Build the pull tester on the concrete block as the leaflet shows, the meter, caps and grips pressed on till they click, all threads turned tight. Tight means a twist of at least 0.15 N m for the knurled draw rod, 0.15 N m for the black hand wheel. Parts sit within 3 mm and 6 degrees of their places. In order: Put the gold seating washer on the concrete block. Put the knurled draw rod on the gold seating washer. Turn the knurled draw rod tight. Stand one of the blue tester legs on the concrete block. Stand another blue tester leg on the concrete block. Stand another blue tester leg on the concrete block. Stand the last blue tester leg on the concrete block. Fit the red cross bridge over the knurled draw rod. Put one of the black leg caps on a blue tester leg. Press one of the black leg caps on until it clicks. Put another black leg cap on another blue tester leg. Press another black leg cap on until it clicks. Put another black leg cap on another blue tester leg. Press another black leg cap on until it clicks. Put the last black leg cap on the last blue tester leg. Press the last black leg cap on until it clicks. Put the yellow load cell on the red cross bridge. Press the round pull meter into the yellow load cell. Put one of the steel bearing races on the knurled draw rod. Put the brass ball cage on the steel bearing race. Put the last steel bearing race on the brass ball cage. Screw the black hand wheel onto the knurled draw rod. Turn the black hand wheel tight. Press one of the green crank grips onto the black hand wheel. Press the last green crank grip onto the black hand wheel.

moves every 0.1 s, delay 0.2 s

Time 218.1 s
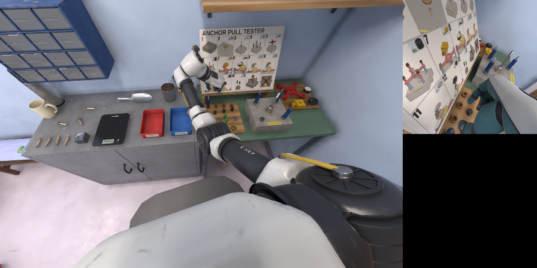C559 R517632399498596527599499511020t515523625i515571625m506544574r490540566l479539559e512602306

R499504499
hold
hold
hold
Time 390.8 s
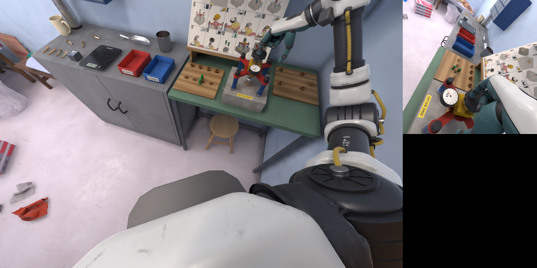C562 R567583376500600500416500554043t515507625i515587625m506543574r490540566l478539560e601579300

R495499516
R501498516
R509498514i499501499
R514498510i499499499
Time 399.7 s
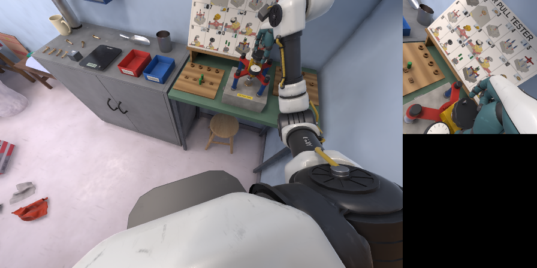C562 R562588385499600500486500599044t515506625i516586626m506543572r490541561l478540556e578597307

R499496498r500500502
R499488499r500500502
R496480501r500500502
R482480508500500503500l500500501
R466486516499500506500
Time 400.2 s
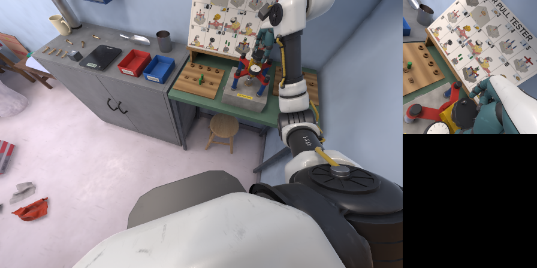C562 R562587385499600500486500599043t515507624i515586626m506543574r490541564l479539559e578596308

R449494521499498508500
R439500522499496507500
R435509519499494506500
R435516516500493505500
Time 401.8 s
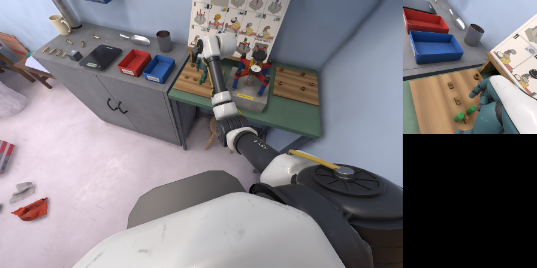C562 R504626400484598493464500593043t515507624i515586626m506543574r490541566l479539560e530606306

hold
R500506499500499500500t500512500i500489500
R501514498
R501519498500499500500t500511500i500489500
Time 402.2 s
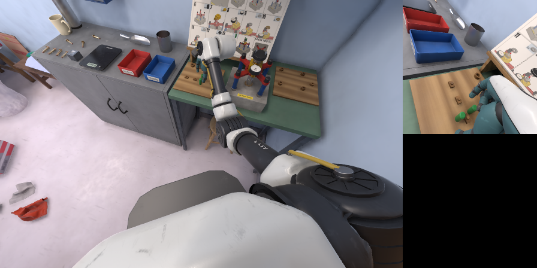C562 R504627400484599494464500593043t515507624i515586626m506543574r490541566l479539560e530606306

R500514498t500509500i500492500
R499508499t500508500
Rt500503500i500494500
Rt501506499i501489498m500500499l500501499
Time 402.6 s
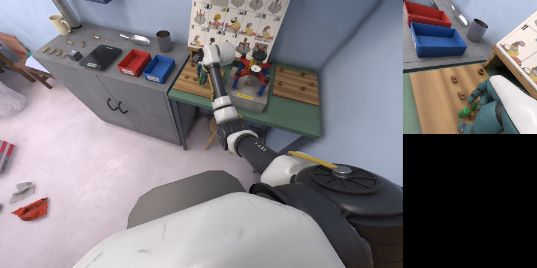C562 R504633400484598493463500593022t515521624i515572626m506543574r490541566l479539560e531608305

Rt500502500i500497500m500500501l500501500
Rt501511498i501489497m500500499r500500499l500500499
Rt499502501i499497501m500500501r500500501l501500500
R499498498t499502501
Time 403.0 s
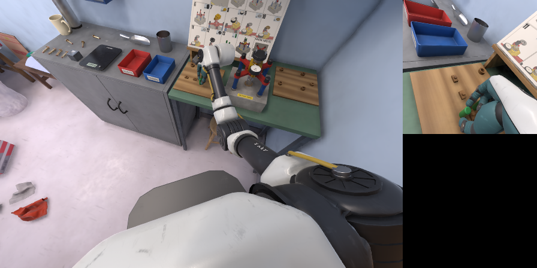C562 R504634400484598494463500593012t516527624i516565625m506543574r490541566l478539559e531608305

Rt499501501i499499501
Rt500505500i501495500
Rt500506500i501494500
Rt500503500i500496500
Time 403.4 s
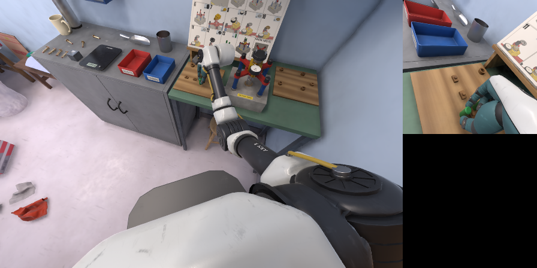C562 R504634399484598494463500593006t515531625i516560626m506543574r490541566l479539559e531608305

Rt500505498i500496498m500500499r500500499
Rt501507497i501494497m500500497r500500497l500500498
Rt501509498i501493498
Ri501492498m500500497r500500497l500500497
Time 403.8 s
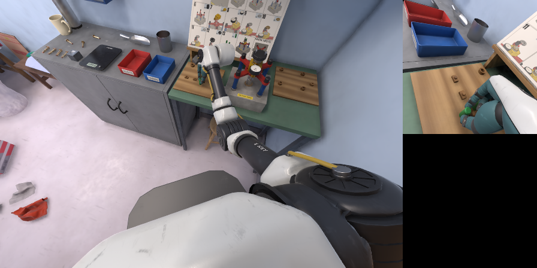C562 R504634399484598494463500593003t515533625i516558626m506543574r490541566l479539559e531608305

Rm500500497r500500497
Rm500500497l500500498
R500494498m500500497r500500497l500501498
R500486498
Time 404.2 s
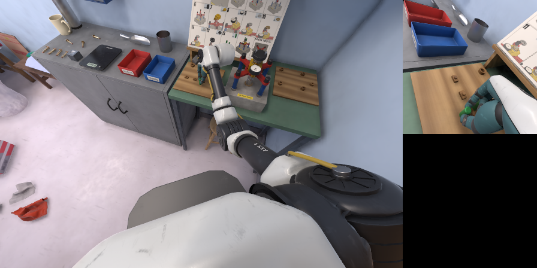C562 R504634399484598494463500593002t515533625i516558626m506543570r490540562l479539556e531608305

R502471498m500501498r500501498l500501498
R506455498
R513443496
R522439493500501500500
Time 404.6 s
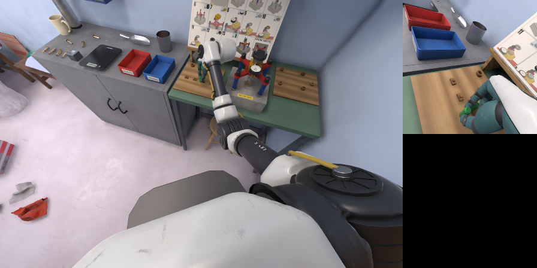C562 R505627399484598494463500593003t515533625i516558626m506544567r490541559l478540554e531607305

R531440490
R538443487500501500500
R542447484499501501500
R545450482499501501500
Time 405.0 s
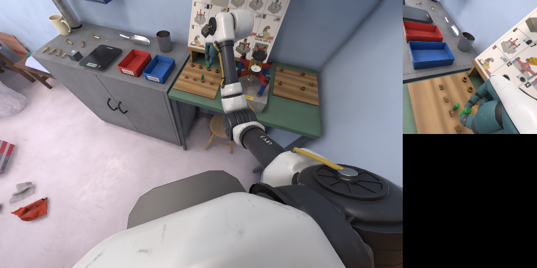C562 R514605397484599494464499593003t515533625i516558626m506545567r490541559l478541553e536602311

R548454481499502501500
R551457481499502501500
R554461481499502501500
R557466482499502501500
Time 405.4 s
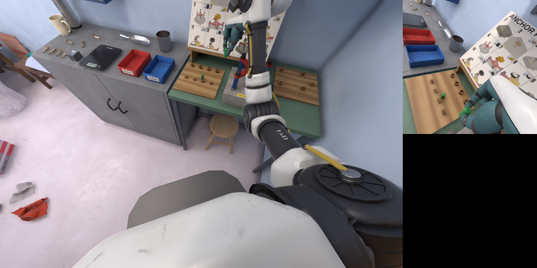C562 R532587390482598494466500594003t515533625i516558626m506545567r490541559l478541553e552597315

R559473485500502500500
R558482489500503499500
R548491494
R533501497500502499500
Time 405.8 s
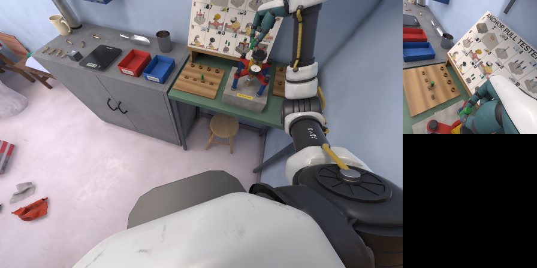C562 R554575385482598494469500595003t515533625i516558626m506545567r490541559l478541553e578588313

R516505499501501499500
hold
hold
hold
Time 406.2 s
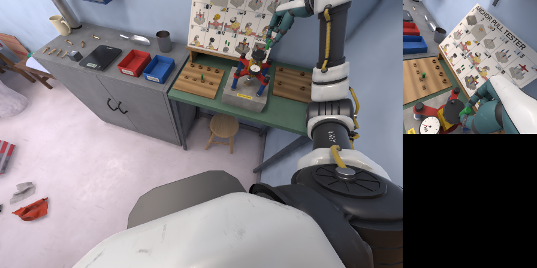C562 R566575384483598495471500596003t515533625i516558626m506545567r490541559l478541553e592583307

hold
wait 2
R500499499
hold
hold
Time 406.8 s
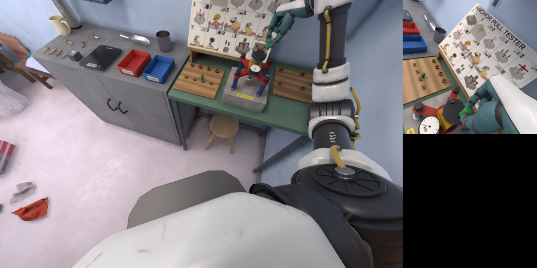C562 R566575384483598495471500596003t515533625i516558626m506545567r490541559l478541553e593583306

hold
R499500499
R498502499500500499500
R498505499
R498506499
R499507499
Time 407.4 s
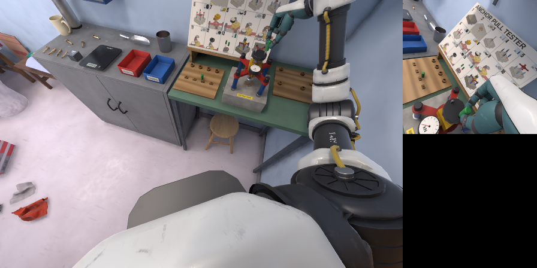C562 R566576384483599495471500596003t515533625i516558626m506545567r490541559l478541553e593583306

R500507498
R500505498
hold
hold
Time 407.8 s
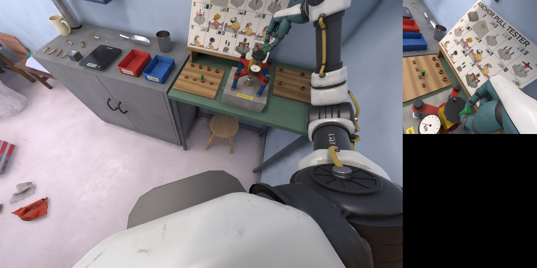C562 R566580384484599495471500596003t515533625i516558626m506545567r490541559l478541553e594585304

R499501499t501511496i502488496
R499504499t502524491i504476490l501500501
R499508499t504536482i507464480m500500499l501500500
R499511499t505541478i508460475m500500498r500501498l500501499
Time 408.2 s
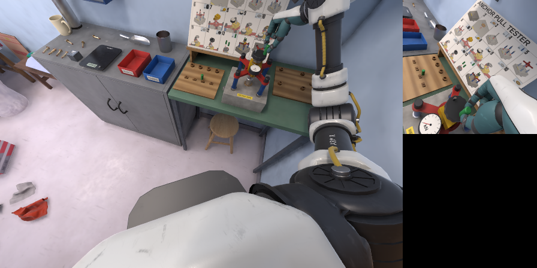C562 R566580384484599495471500596003t515534625i516558626m506545567r490541559l478541553e594585304

R499515499m500500497l500501498
R499517499r500501498
R500517500m500500498r500501498
hold
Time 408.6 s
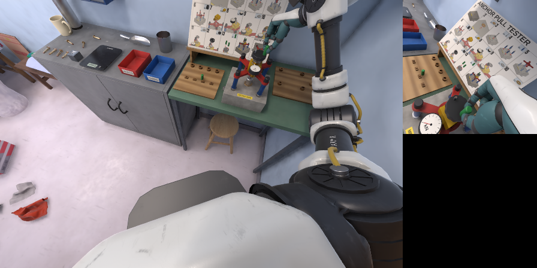C562 R566582385484599497471498596000t514536624i517557626m507545565r490542558l478541552e596585303

R499511501
R499506501
R499502501
R499499501
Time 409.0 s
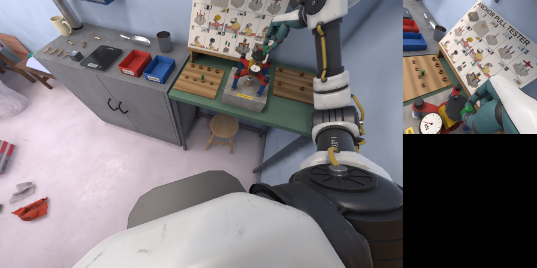C562 R567582385484599497471498596000t514537623i516558626m507545563r490543556l478542552e597585303

R499498500
hold
hold
R499498499
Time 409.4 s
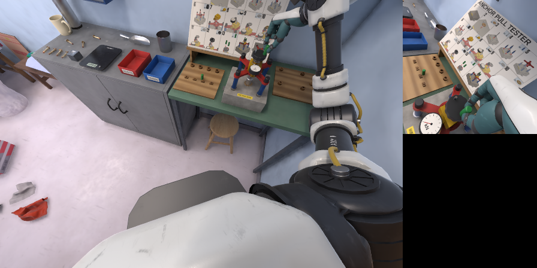C562 R566581384484599495471500596000t514536624i516558626m507545563r490543556l478542552e595585304

hold
hold
hold
R499498499
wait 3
Rt504529487i505470485l500500499
Rt501509497i501490497l500500499
R500499500t500499500i500501500l500500501
Rt500497500i500504500l500500501
Rt500496500i499506500m500500501r500500501
Rt501491500i499510499m500499505r500499502l500500501
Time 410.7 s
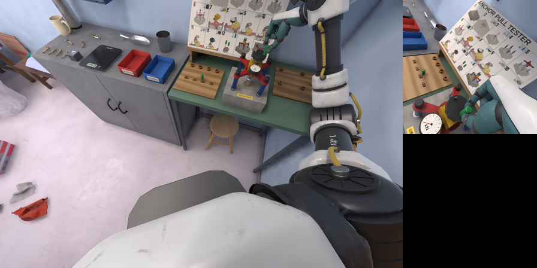C562 R566581384484599495471500596002t514534624i516559626m507545563r490543556l478542551e595585303

Ri499507499m500499504r500498506l501497503
Rt501496500i499503499m500499507r500499504l501499503
Rl501498504
Ri500499500m500500505r500498503l501498503
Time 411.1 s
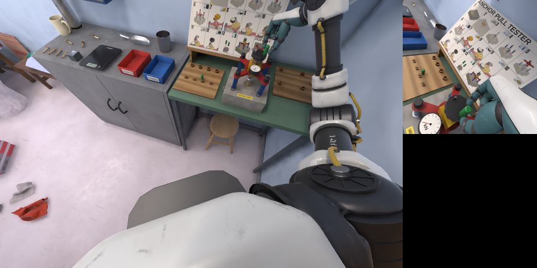C562 R566581384484599495471500596014t514526624i515567625m507544567r490542559l478541553e595585303

R499498499r500498504l501499503
Rm500500502l500500502
R498496499m500500502
R497488499500501500500r500501501l500500501
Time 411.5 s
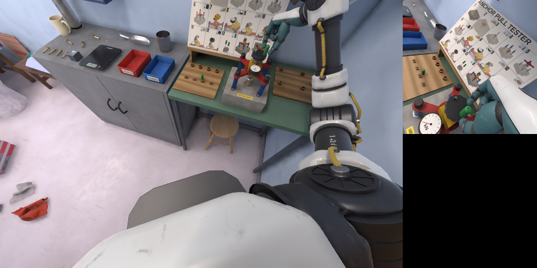C562 R566581384484599495471500596015t515526624i515568625m507543572r490540563l479538557e595585303

R492482501500503501500r500501501l500500501
R479482506500508502500
R464489513499513503500
R452497520499517504500
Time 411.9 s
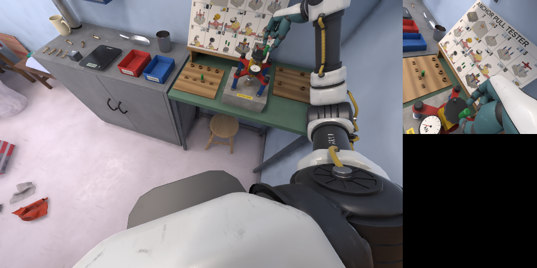C562 R565578384483598495473500596014t515526624i515567625m507543574r490540565l479538559e592585306

R446505524499519505500
R446513524500520505500
R448519523501520505500
R451525520501520504500
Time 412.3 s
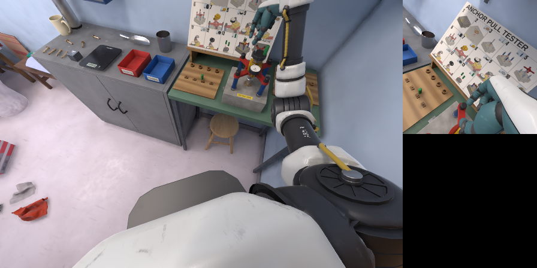C562 R549577391477597498493500600014t515526624i515567625m507543574r490540566l478539559e567590316

R452530518501521504500
R453535515501521503500
R456540513501520503500
R460545511502519502500
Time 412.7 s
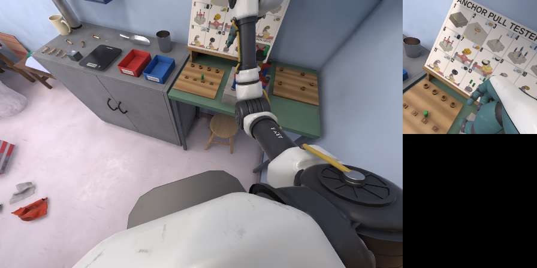C562 R530586400471596506520500598014t515526624i515567625m507543574r490540566l478539559e542595316

R464550509502518502500
R469556506501515501500
R476558504501512501500
R486552502501507500500
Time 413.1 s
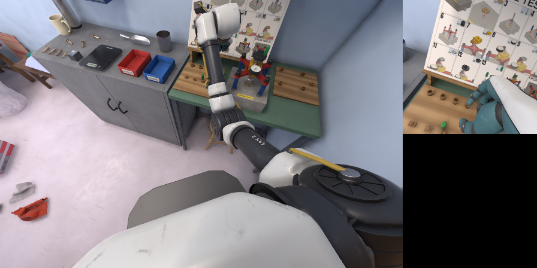C562 R514603406470594515544500590014t515526624i515567625m507543574r490540566l478539559e525601309

R493542500501504500500
R498522499
hold
hold
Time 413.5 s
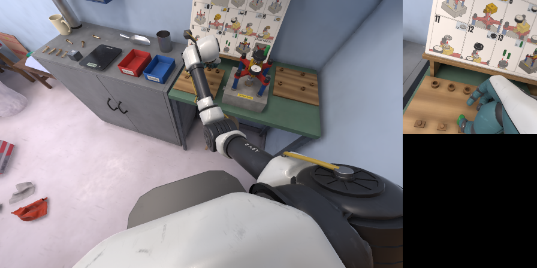C562 R508624407472594518554500584014t515526624i515567625m507543574r490540566l478539559e520606302

hold
hold
R500507499
R500515499
R500520499
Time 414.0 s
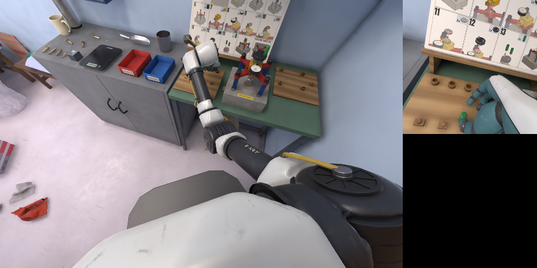C562 R507627407472594519555500584014t515526624i515567625m507543574r490540566l478539559e520607302

R499515499
R499508499
hold
hold
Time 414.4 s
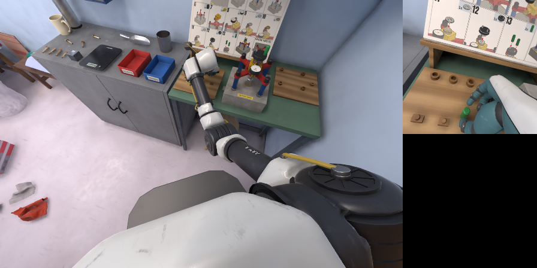C562 R507634407472594519555500584014t515526624i515567625m507543574r490540566l478539559e521608300

hold
Rt500504500i500496500
hold
R499498498t500504500i500496500
Rt500504500i500496500
Ri500496500
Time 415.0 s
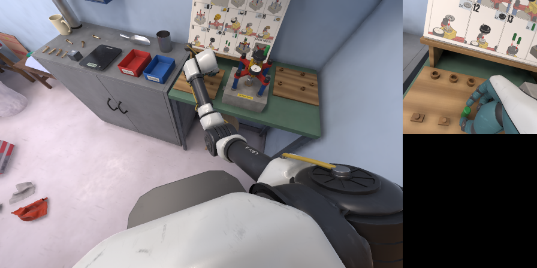C562 R507634408472594519555500584010t515529624i515565625m507543574r490540566l478539559e521609300

Rt500503500i500496500
Rt500504500i500496500
Ri501496500
Rt500501499i500498499
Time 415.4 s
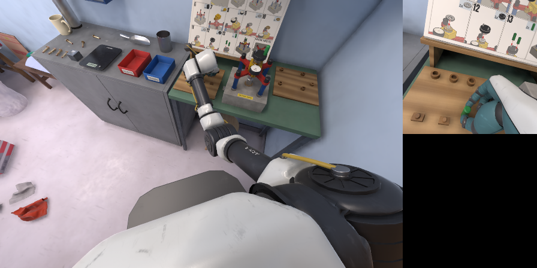C562 R507634407472594519555500584004t515532624i516560625m507543574r490540566l478539559e521609300

Rt501504498i501495498m500500497r500500498l500501498
Rr500500497l501500497
Rt501506499i501495499m500500497l501501497
Rt500506499m500500497r500500497l501501498
